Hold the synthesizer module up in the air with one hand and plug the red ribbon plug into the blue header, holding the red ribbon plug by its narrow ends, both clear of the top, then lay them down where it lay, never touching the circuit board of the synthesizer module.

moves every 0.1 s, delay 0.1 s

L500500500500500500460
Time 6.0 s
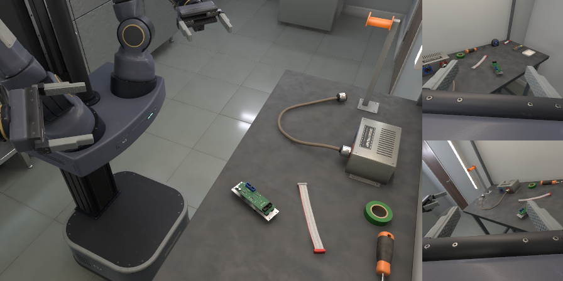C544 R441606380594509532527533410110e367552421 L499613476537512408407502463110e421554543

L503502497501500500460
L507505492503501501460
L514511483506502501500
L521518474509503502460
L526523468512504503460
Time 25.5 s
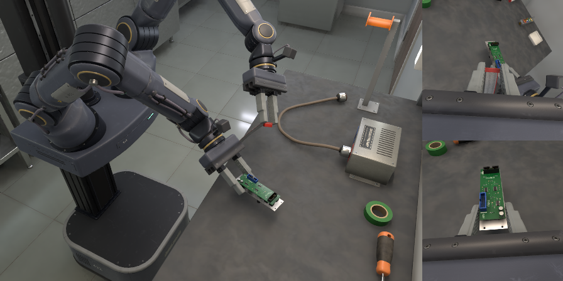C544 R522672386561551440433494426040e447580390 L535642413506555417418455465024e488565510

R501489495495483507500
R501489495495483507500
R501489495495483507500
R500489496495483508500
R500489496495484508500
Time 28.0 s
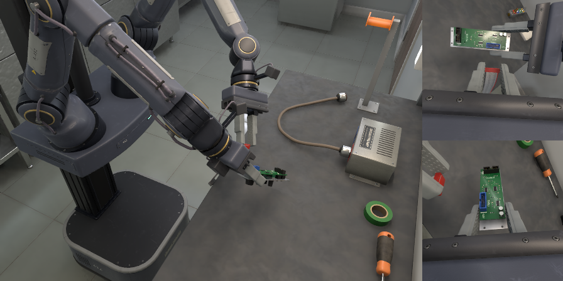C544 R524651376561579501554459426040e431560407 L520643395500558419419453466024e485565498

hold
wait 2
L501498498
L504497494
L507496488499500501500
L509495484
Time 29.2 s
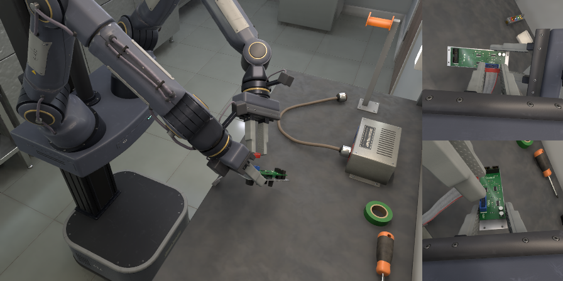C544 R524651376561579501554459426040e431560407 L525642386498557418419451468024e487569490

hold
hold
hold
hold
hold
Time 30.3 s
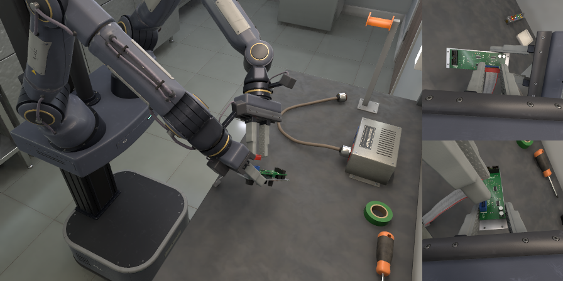C544 R524651376561579501554459426040e431560407 L525642385496558419419451468024e487570488

L497506496511506503500
L498505498507503502500
L498503498
L499501499
L499500499
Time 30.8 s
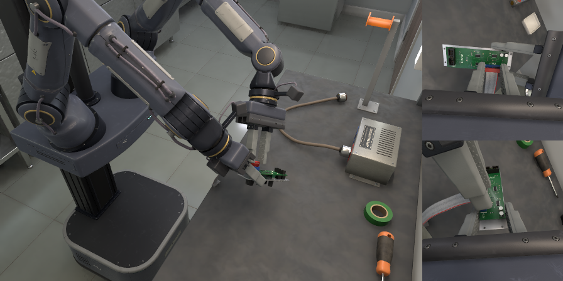C544 R524651376561579501553459426040e431560407 L524645382487570429419452467024e484574479

R500499501 L499500499
hold
L499500499499500500500
L499499499498499499500
L499500500495497498500
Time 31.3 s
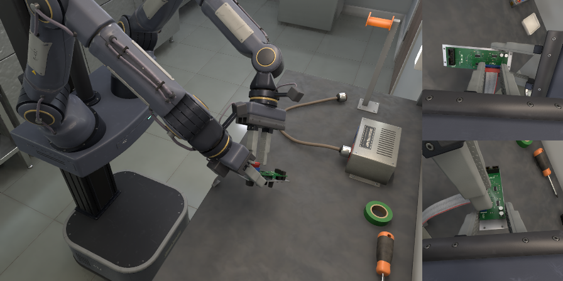C544 R524652375561579500553459426040e431560407 L524645382487569429419452467024e484574479

L499500500492495497500
L499500501491495496500
L499500500491495496500
L498501500494497498500
L498502500497499499500
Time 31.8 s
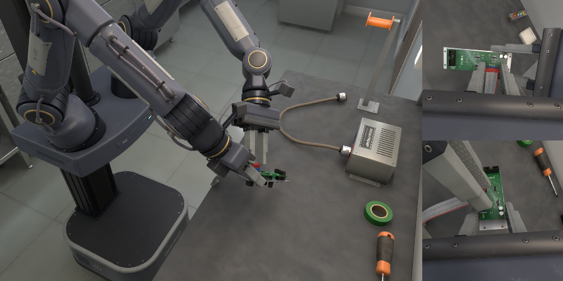C544 R524652375561579500554459426040e431561407 L524645382497560420419452467024e487572485

L498502499
L497503499500500500500
L497503499
L497503499
hold
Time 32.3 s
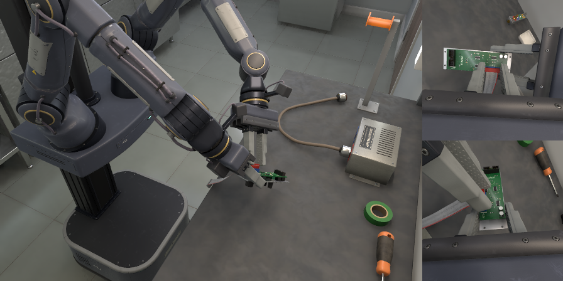C544 R524652375561579500554459426040e431561407 L524646382499558418419452467024e488572487

L498502500
L498500501
L499498502
L499497503
L499497503
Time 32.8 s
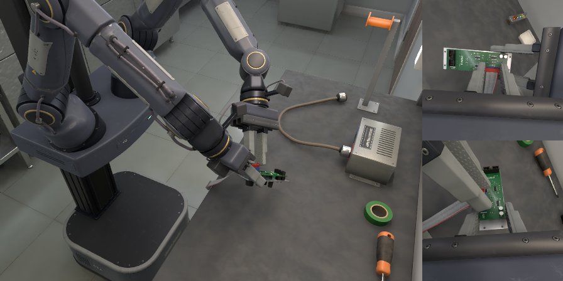C544 R524652376561579501554459426040e431560407 L524646382499558419419452467024e488572487

hold
L499498502
hold
hold
hold
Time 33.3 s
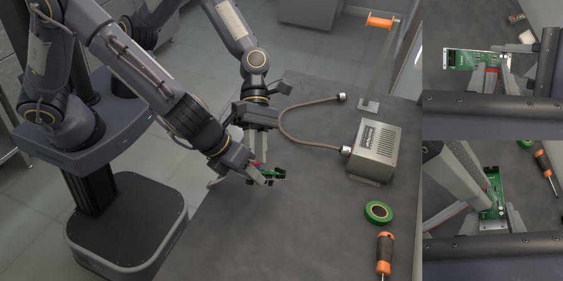C544 R524651376561579501554460426040e431560407 L524645383498558419419452467024e487571487

L499499501
L499500500500500500512
hold
hold
hold
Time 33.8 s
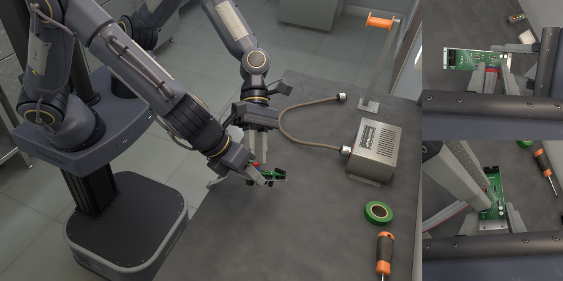C544 R524652376561579501554459426040e431560407 L524645382498558419419452467026e487572487

hold
hold
L499499501500500500518
L500497503
L501495504500501499500
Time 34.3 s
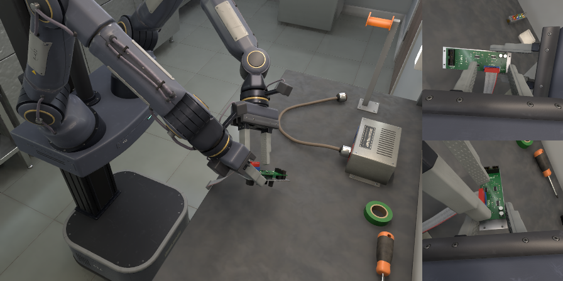C544 R524651376561579501554459426040e431560407 L524645382498558419419452467054e487572487

L502494506499503497500
L503494506499507494500
L504496505498510492500
L504499502498513490500
L504501501498515488500
